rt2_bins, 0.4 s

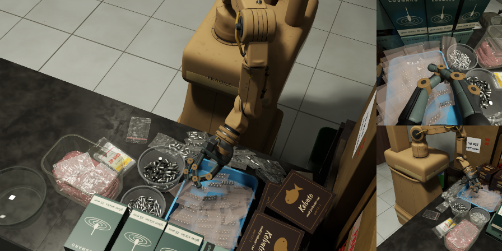R 480 76 135, 79 -25 -56, -22 -97 11, 0, tips 0 17 110, 10 -12 116, -10 25 123. Camera 1074 286 1140, -58 -23 -78, -40 91 3

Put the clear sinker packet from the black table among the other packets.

0 127 143 93 135 145 152 255 128 128 128 128 128 128 128 128 128
